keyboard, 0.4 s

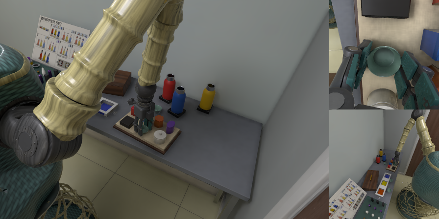R -27 714 723, 0 100 1, 71 -1 70, 49. Base. Camera 765, 7 63 77, 99 -10 0

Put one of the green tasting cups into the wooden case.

> z19
